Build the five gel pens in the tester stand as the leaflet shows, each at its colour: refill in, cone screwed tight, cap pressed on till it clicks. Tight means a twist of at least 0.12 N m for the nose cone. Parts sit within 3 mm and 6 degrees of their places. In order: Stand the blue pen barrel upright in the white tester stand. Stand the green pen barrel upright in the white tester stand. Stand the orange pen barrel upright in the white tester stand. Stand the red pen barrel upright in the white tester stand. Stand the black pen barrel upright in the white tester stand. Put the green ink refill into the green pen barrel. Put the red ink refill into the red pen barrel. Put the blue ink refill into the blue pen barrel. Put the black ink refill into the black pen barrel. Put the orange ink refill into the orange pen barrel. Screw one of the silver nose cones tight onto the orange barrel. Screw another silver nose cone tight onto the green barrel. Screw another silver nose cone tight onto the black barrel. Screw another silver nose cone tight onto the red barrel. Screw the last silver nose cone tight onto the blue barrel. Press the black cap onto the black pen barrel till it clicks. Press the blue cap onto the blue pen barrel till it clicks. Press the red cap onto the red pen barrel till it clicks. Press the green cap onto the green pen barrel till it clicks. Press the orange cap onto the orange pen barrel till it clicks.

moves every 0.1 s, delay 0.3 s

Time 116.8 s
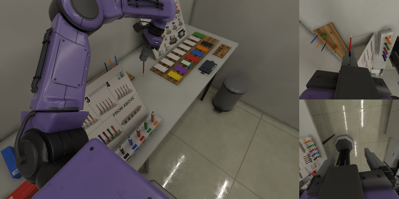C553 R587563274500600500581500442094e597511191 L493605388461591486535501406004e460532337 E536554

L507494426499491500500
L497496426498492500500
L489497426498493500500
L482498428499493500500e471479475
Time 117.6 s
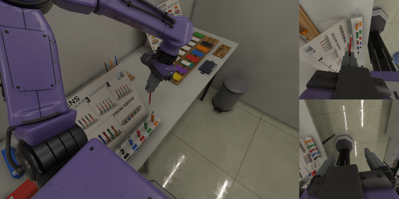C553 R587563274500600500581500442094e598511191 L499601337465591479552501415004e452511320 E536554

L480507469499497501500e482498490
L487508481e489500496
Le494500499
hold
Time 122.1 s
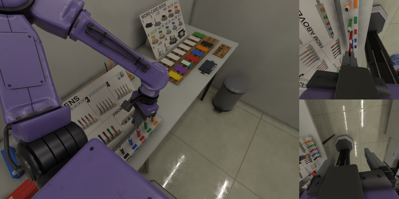C553 R587562274500600500581500442094e597511191 L487623315469593478558500419004e439518325 E536554

hold
hold
hold
L500500500500500500518
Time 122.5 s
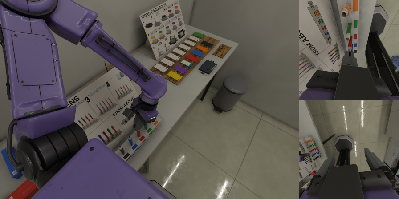C553 R587562274500600500581500442094e598511191 L487631315469593478558500419004e444522329 E536554

hold
hold
hold
L500497500
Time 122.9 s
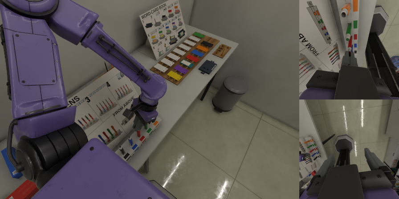C553 R587563274500600500581500442094e598511191 L487631315470593479558500419007e444522330 E536554

L500485501
L502473506501500499500
L509466523504499497500e482490486
L515467543507498495500e483495490
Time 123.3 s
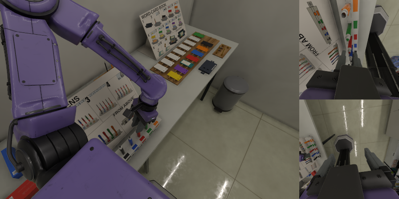C553 R587563274500600500581500442094e598511191 L487631315470593479558500419022e444522329 E536554

L516470561509497493500e483499494
L513474571511497491500e483503496
L506478575512496490500e480507498
L499481576513496489500e477511500
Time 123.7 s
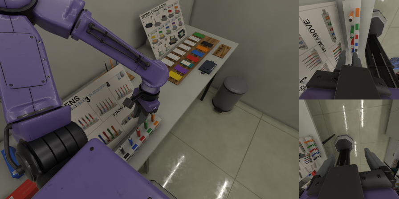C553 R587562274500600500581500442094e598511191 L490621323473595482559502419022e438519325 E536554

L493485577514496488500e474515502
L488488577514496488500e473519503
L482493577514496487500e471523503
L478496576514495487500e470527503
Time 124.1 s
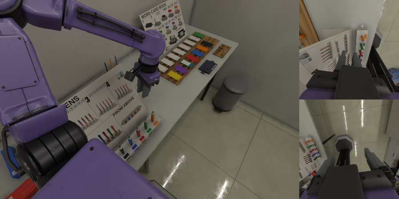C553 R587562274500600500581500442094e597511191 L493612348485599495563505423022e430521324 E536554

L473499574515495486500e469532503
L469502572515495486500e469536502
L465506569514496486500e469540501
L461509566513496486500e472543500
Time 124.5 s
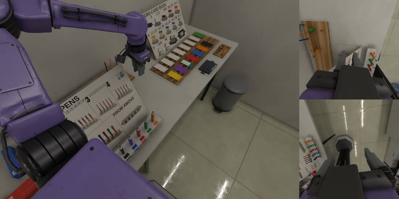C553 R587562274500600500581500442094e598511191 L487608376502599511568507427022e420529325 E536554

L457513562513496486500e473546498
L454517558512496487500e476551497
L451521552512496487500e478559496
L449524545511497488500e482557495
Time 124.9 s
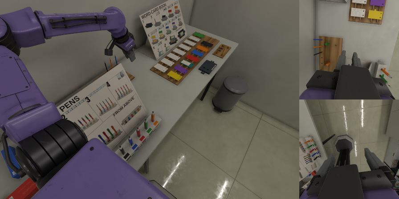C553 R587562274500600500581500442094e598511191 L475610402518595527573506432022e409542326 E536554

L449525536509497490500e486545492
L454525527507497492500e492528492
L467523520505498494500e497510498
L480520514504499496500
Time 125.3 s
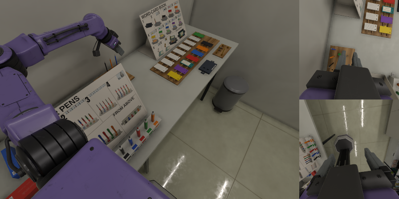C553 R587562274500600500581500442094e598511191 L458616421532586541577502436022e402562324 E536554

L490513509
hold
hold
hold
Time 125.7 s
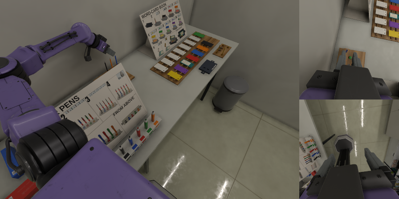C553 R587562274500600500581500442094e598511191 L445624429538580547578500437022e401567323 E536554

L504506503500499500500
L508512506
L510517509
L509517510
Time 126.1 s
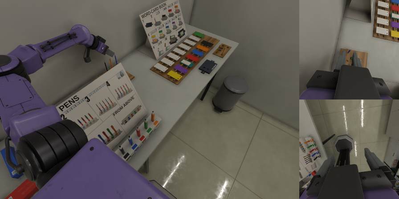C553 R587562274500600500581500442094e597511191 L444626430538579548578500438022e401566324 E536554

L507514509
L505509506
L502504503
hold
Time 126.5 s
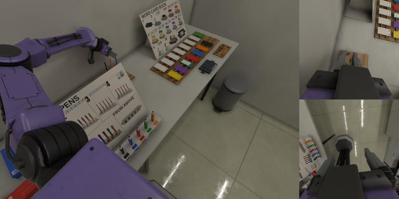C553 R587562274500600500581500442094e597511191 L447631433538579548579500438022e406560329 E536554

L500500500
hold
hold
L500500500500500500478
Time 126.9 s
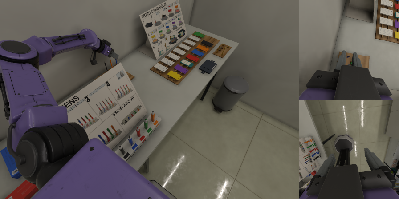C553 R587562274500600500581500442094e597511191 L448633434538579548579500438022e409560331 E536554

hold
hold
hold
L500491500
L500476500
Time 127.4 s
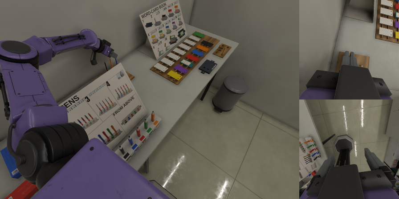C553 R587562274500600500581500442094e597511191 L448633434538579548579500438004e410560331 E536554

L508464498500503502500e493493493
L523460495500507506500
L541466489500514512500
L558473483499521516500
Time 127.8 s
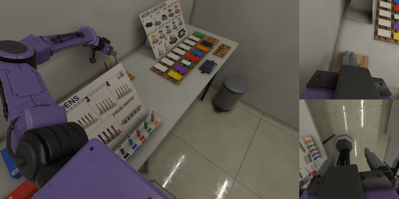C553 R587562274500600500581500442094e597511190 L448629434538579548579500438004e409559330 E536554

L566480476498527520500
L568483469498531521500
L564485461497534520500e534474510
L558485456496535519500e531480508
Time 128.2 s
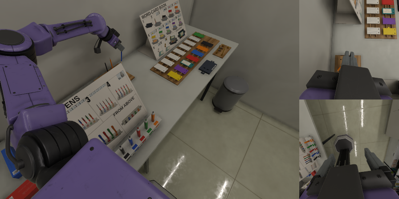C553 R587562274500600500581500442094e598511191 L464617430534585541564511424004e412553332 E536554

L553486452494537518500
L548487448493537516500
L542488445492538514500
L536488442491538513500
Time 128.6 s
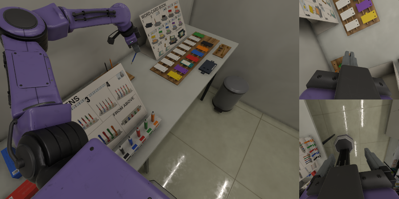C553 R587562274500600500581500442094e598511191 L487612416525594525523519405004e424542336 E536554

L530488438490539511500
L525489436489539509500e511492499
L519490434488539507500e506495499
L513492432487539506500e504496499
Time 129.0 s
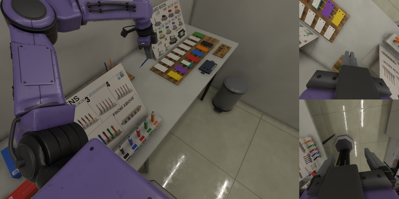C553 R587562274500600500581500442094e597511191 L502607396514599506473510404004e433536336 E536554

L507492430486538504500e500497498
L501493429485538503500e497498498
L494493428483538501500e492501498
L487494428482538499500e488504499
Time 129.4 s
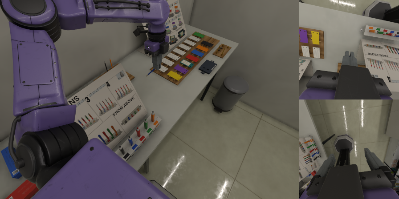C553 R587562274500600500581500442094e597511191 L509604372503599488431493428004e437534336 E536554

L479495428481537498500e482507498
L473496427480536496500e477511498
L466497428479535495500e472515497
L460498432479532494500e467520495
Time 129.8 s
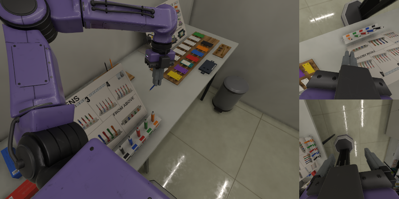C553 R587562274500600500581500442094e597511191 L506602346491595470406483471004e434533335 E536554

L457498439480529493500
L457499447482524494500
L463502459486519495500
L471506471489513496500
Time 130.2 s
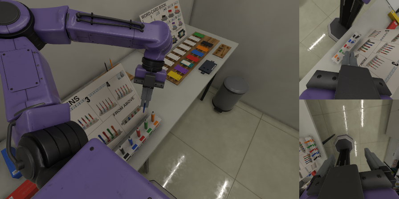C553 R587562274500600500581500442094e598511191 L494601320481587454402488517004e424538334 E536554

L482507482493508497500
hold
hold
hold
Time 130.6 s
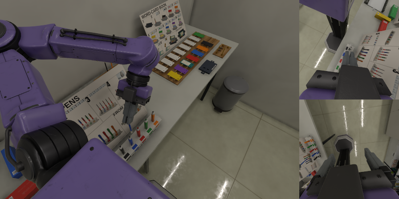C553 R587562274500600500581500442094e598511191 L481602306475580446408499540004e413547331 E536554

L500500500
L499502500499500501500
L498505501
L499506501499500501500
L500506500
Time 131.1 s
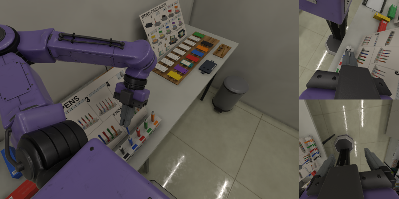C553 R587562274500600500581500442094e597511191 L480603305474579445409500542004e411550330 E536554

L500506500
L500506500
L500506500
L500506500
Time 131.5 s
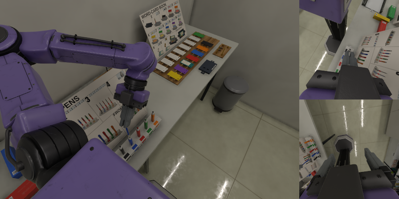C553 R587562274500600500581500442094e598511191 L480605305474578444409500542004e411550330 E536554

hold
L500502500
hold
hold
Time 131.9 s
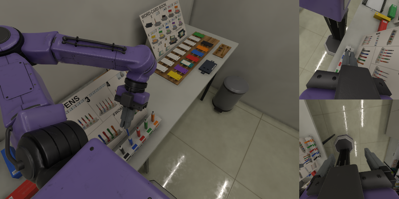C553 R587562274500600500581500442094e598511191 L480607305474578444409500542004e412550331 E536554

hold
L500512500
L500524500
L499534500
L500537500
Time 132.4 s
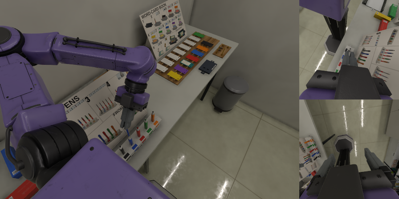C553 R587562274500600500581500442094e598511191 L480608305474578444409500542004e412551331 E536554

L500537500
L500533500
L500527500
L500520500
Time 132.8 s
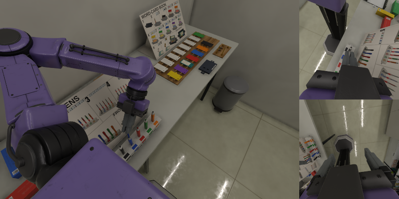C553 R587562274500600500581500442094e597511191 L480618305473578443409499542004e413553333 E536554

L500512500
hold
hold
hold
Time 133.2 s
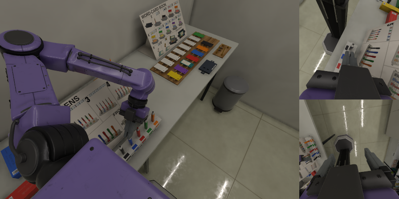C553 R587562274500600500581500442094e597511191 L480629305473578444409499542004e416555335 E536554

L500500500501500500518
hold
hold
hold
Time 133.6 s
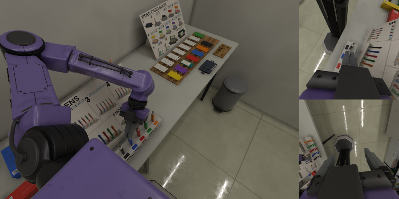C553 R587562274500600500581500442094e598511191 L480630305474578444409500542004e416556335 E536554

L500497500
L501486501
L504475505500498500500e495496496
L517475521503493500500e503491500
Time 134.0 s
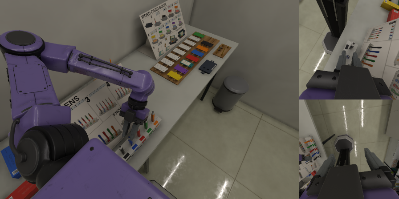C553 R587562274500600500581500442094e598511191 L480630305474579444409499542022e416556335 E536554

L532482539506488499500
L545487551507484497500
L552487554506481494500
L556484553505477491500
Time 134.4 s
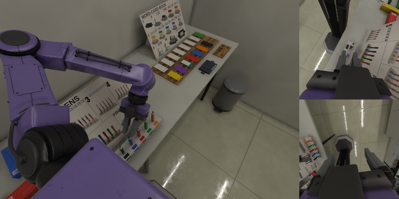C553 R587562274500600500581500442094e598511191 L482624308476580445408499539022e415554334 E536554

L558482552503474488500
L557480551500471485500e512502506
L554479552496469482500
L547480554494467481500
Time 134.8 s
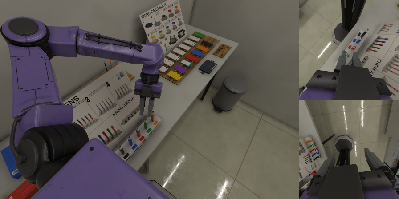C553 R587562274500600500581500442094e597511190 L499618326493584447401502517022e424548338 E536554

L538482555492466480500
L526485556491465481500
L514487558490465481500
L502491560489464482500
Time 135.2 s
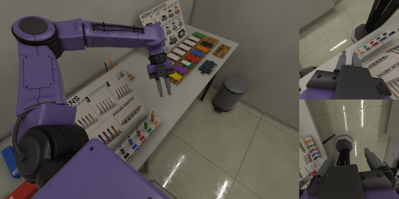C553 R587562274500600500581500442094e597511191 L519611345529581448404521480022e428549340 E536554

L491495561489464483500
L478499562489464485500
L467502562489464486500
L457506560489464487500
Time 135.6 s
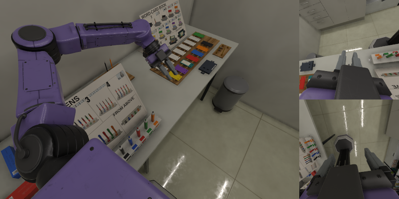C553 R587562274500600500581500442094e598511191 L526606366566564460429536439022e423555339 E536554

L448510556489465488500
L441513550490466490500
L437515544490468492500
L434516537491469493500
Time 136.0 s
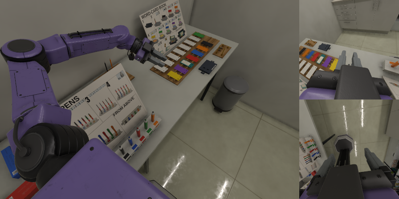C553 R587562274500600500581500442094e598511191 L516606388588546488470534411022e413562334 E536554

L431517531492471494500
L428518525492472496500
L427519519492473497500
L426519513492473497500e477512465
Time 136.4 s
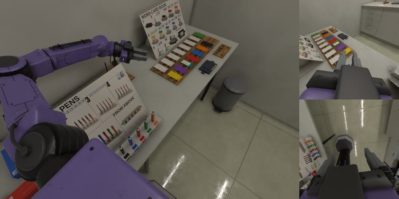C553 R587562274500600500581500442094e598511191 L493611405591536520512523403022e402569325 E536554

L425519508493474498500e479509463
L426518502493475499500
L429517496493477499500
L435516491493479499500
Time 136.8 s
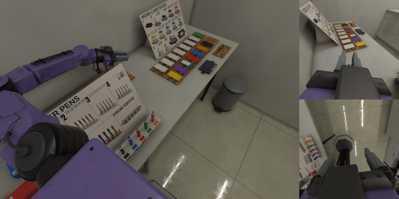C553 R587562274500600500581500442094e598511191 L466618413581535547546512412022e392575312 E536554

L445514490494483499500
L462513494495487500500
L478511499497491500500
L491507501
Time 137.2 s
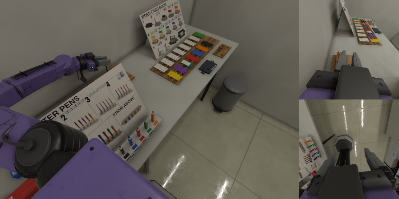C553 R587562274500600500581500442094e598511191 L440624412565538566570504429022e386577298 E536554

L497504501
hold
hold
hold
